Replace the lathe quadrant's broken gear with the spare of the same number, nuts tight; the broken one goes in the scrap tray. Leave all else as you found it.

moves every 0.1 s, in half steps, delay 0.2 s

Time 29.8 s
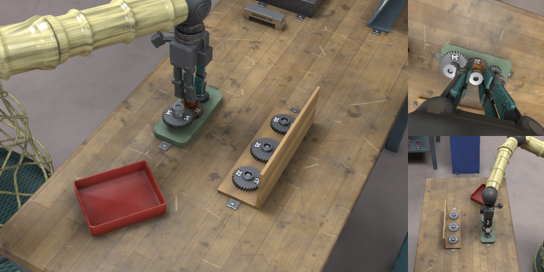C546 R496741515500600500543500590024e401667445

R500500500500496500500
R500500502
R500498502
R500486502500504500500
R502472502500512500500
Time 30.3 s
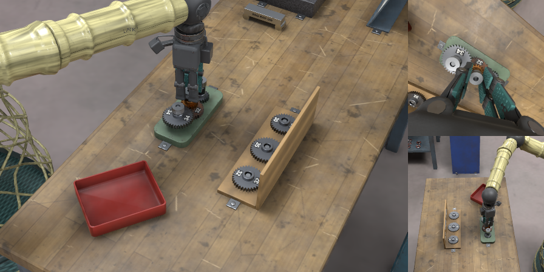C546 R496741515500600500524500597024e402670443

R518460504500544500500e506476522
R540458510500578500500e516472540
R566472516498596500500e532474564
R584490521498600500500e543486578
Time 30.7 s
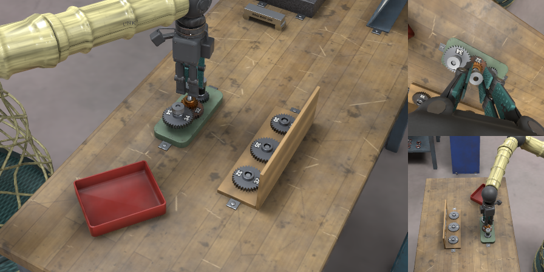C546 R498736516500600500538500592024e402667445

R592504523500600498500e549498584
R588510521500600498500e547502584
R574520518498600498500e541510574
R558536514498602496500e536514560
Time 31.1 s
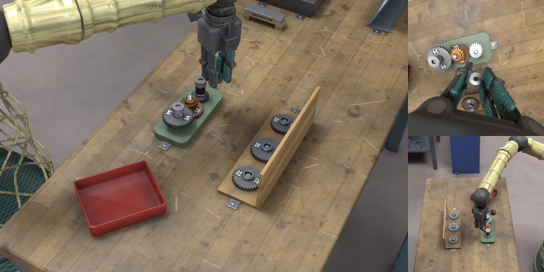C546 R514732520499600500590501544024e411664461

R540560508498602496500e526516542
R522574502498600498500e520518528
R510580500500592498500
R502576500500580498500
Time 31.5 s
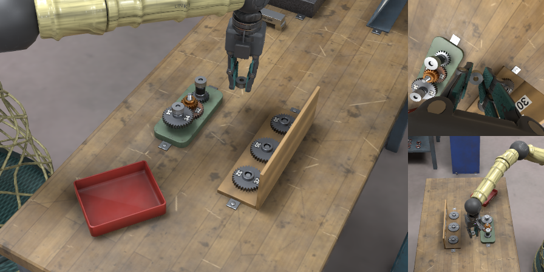C546 R527740523500600500595500470024e419667475

R498556500500550500500
R498536500500520500500
R500516500
hold
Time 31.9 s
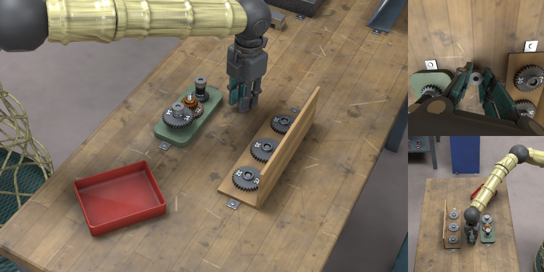C546 R528756523500600500565500424024e421670478

hold
R500504500500498500513
R500498500500506500500
R500468500500540500500e494480506
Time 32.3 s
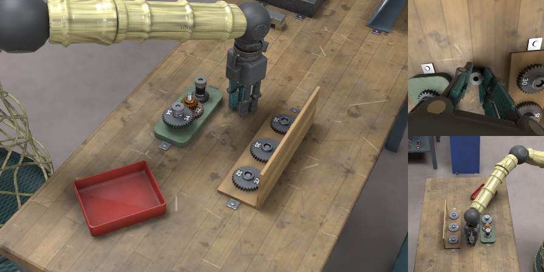C546 R528757523500600500563500423024e422670478

R498434500500576498500e486454516
R494418498500596498500e480440522
R488424496500604500500e476438524
R478438488500606500500e470434516
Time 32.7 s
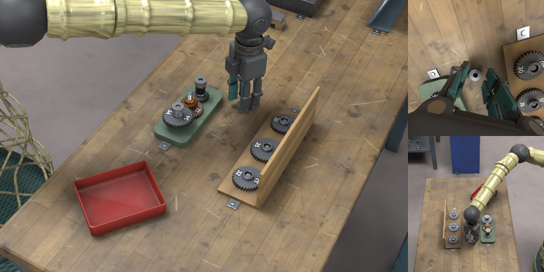C546 R528751523500600500539500408038e420666480

R462454482500606500500e462428508
R444468472500608500500e452424500
R434482466500608500500e444422498
R426492464500606500500e440422502
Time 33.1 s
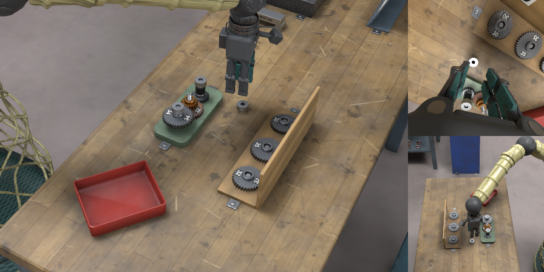C546 R523738521500600500463500407038e413651483

R422496461500606500500e438422510
R418498461500606500500e438424518
R420498461500606500500e438428528
R424498461500602500500e442436536
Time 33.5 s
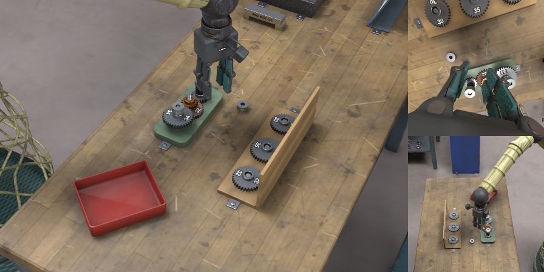C546 R508736513500600500408500461038e400634484

R432498466500592500500e450446538
R458498480500556502500
R486500494500520502500
hold
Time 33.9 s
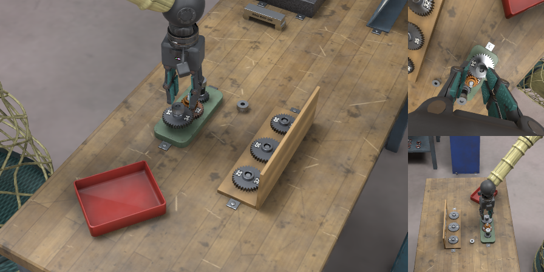C546 R492735506501600500406501534038e388620490

hold
R500514500
R500528498
R500534498
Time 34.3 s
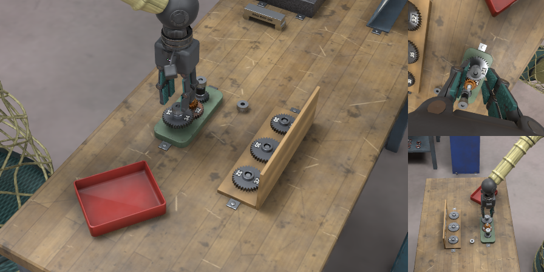C546 R490736505500600500409500543038e387619492

R500528498
R498516500
R500506500
hold
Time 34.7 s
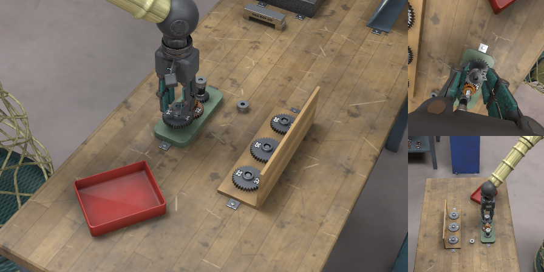C546 R490742504500600500409500542038e389621492

hold
hold
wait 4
R500500498500500500462
hold
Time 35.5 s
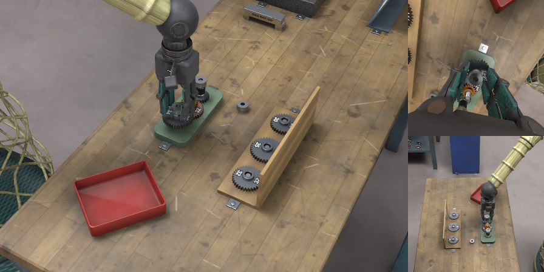C546 R490743504500600500409500542038e390621492

hold
R500498500
R500498500500474500500
R500500500500432500500e498516444
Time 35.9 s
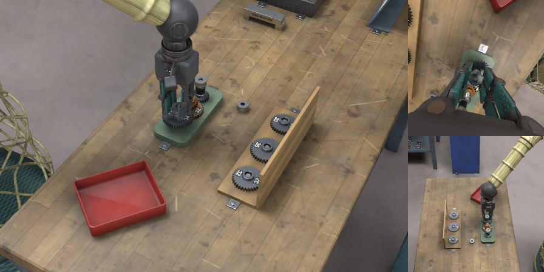C546 R490743504500600500409500542026e390621492

R500500500500402500500
R500500502502390502500e501534414
R498500502502388502500
R496500504502388502500e501542420
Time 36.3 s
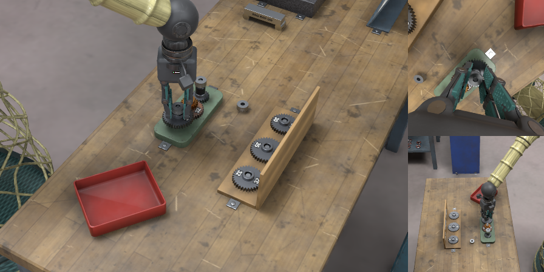C546 R490742504500600499400500491026e389624483

R496500504502390502500
R494500504502390504500e504548428
R494500502500388504500
R492500502500388504500e504550438
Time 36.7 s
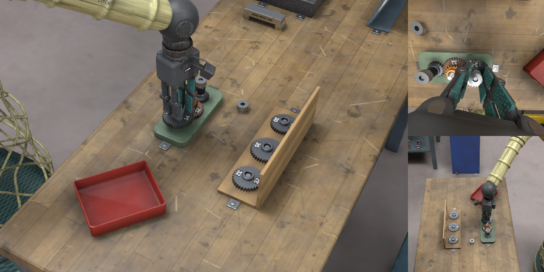C546 R491742504501600500438500421026e389632467

R492500502500390504500e504552442
R492500500500390504500e506550448
R492500500500388504500e506548454
R492500500500388504500e504548456
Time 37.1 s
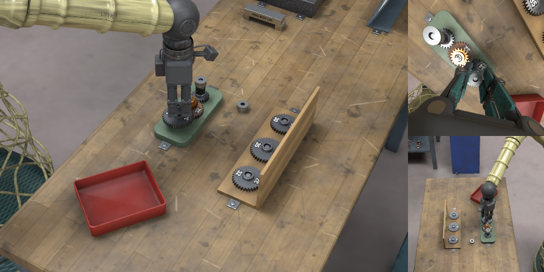C546 R491742504501600500515499401026e390642454

R492500498500390502500e504548460
R494500498500390502500e504546464
R494500496500388504500
R494500496500388502500e506544472
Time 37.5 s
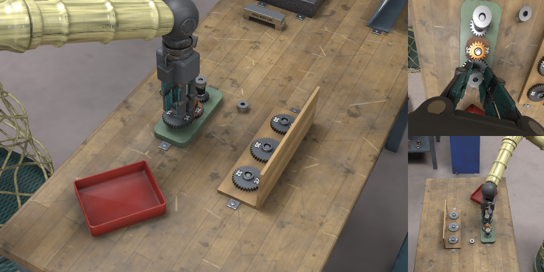C546 R491742505501600500583499444026e392652445

R496500496500390502500
R498500496500390502500e506542476
R498500496498390502500
R500500496498392502500e504538480
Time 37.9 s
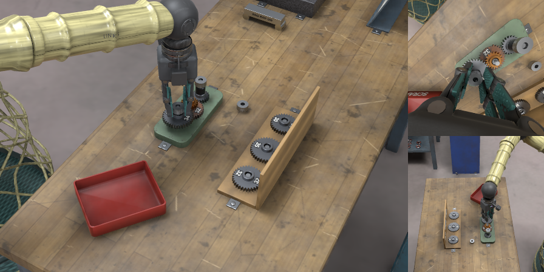C546 R490742505500600500598500522026e392660439

R500500496500394502500
R502500496500394500500e506536484
R502500498500412500500
R502500498500452500500
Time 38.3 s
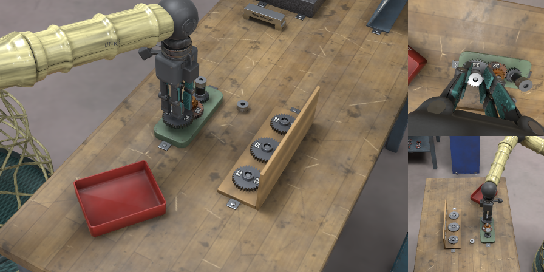C546 R490742504499600500553500585026e394668435

R504500500500484500500
hold
hold
R500500500500500500500
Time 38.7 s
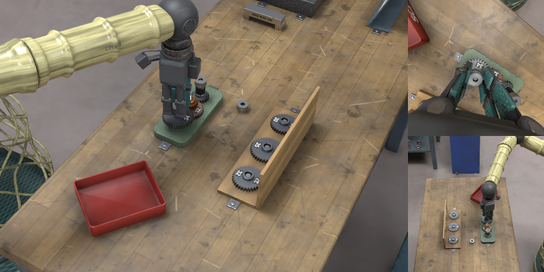C546 R489742504499600500524500597026e394672434

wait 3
R502500502500500500510
R504500502500508498508
R502502500500544498500
R496500498498582500500e494474508
